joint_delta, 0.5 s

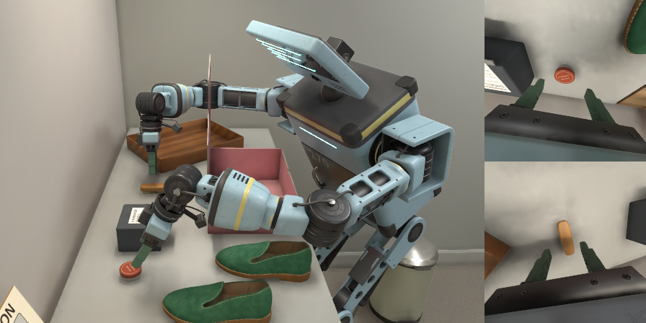R joints 114 55 -74 91 93 -88 58, 572 -315 79, 9 21 -97, 38 90 23, 56. L joints 112 16 -69 61 68 -72 12, 734 82 80, 42 -26 -87, 50 86 -1, 78. Torso joints 341. Base. Camera 951 905 713, -45 -78 -43, -87 49 4

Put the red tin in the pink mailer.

R479481488490474519505501 L487471490445496535478499 B500500500
